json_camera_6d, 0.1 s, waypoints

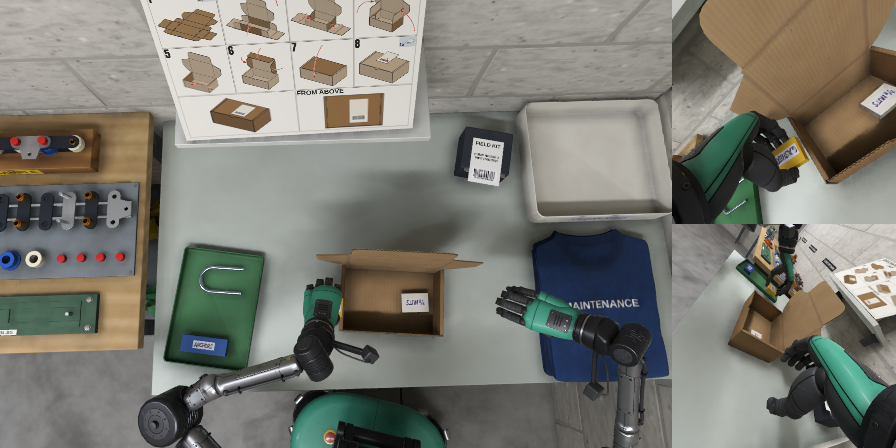R 385 190 1026, -16 0 99, -93 -34 -15, 60, tips 15 9 124, 21 84 125, 4 85 125, -13 85 122, -28 87 109. L -11 180 1069, 0 21 98, -14 97 -21, 37, tips 16 -18 124, 21 -70 125, 4 -70 125, -12 -69 122, -28 -67 109. Base. Camera 1211, 0 -20 -98
{"right": {"position": [0.385, 0.190, 1.026], "rotation": [-0.332, 0.942, -0.051, -0.930, -0.336, -0.147], "gripper": 0.060, "thumb": [0.015, 0.009, 0.124], "index": [0.021, 0.084, 0.125], "middle": [0.004, 0.085, 0.125], "ring": [-0.013, 0.085, 0.122], "little": [-0.028, 0.087, 0.109]}, "left": {"position": [-0.011, 0.180, 1.069], "rotation": [0.990, 0.136, -0.025, -0.138, 0.969, -0.207], "gripper": 0.037, "thumb": [0.016, -0.018, 0.124], "index": [0.021, -0.070, 0.125], "middle": [0.004, -0.070, 0.125], "ring": [-0.012, -0.069, 0.122], "little": [-0.028, -0.067, 0.109]}, "base": [0.000, 0.000, 0.000]}

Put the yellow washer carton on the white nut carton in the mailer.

{"right": {"position": [0.384, 0.191, 1.027], "rotation": [-0.332, 0.942, -0.051, -0.930, -0.336, -0.149], "gripper": 0.060, "thumb": [0.015, 0.009, 0.124], "index": [0.021, 0.084, 0.125], "middle": [0.004, 0.085, 0.125], "ring": [-0.012, 0.084, 0.122], "little": [-0.028, 0.087, 0.109]}, "left": {"position": [0.045, 0.176, 1.072], "rotation": [0.987, 0.159, -0.030, -0.162, 0.966, -0.203], "gripper": 0.023, "thumb": [0.015, -0.032, 0.122], "index": [0.021, -0.063, 0.124], "middle": [0.004, -0.068, 0.124], "ring": [-0.012, -0.067, 0.121], "little": [-0.028, -0.067, 0.109]}, "base": [0.000, 0.000, -0.001]}
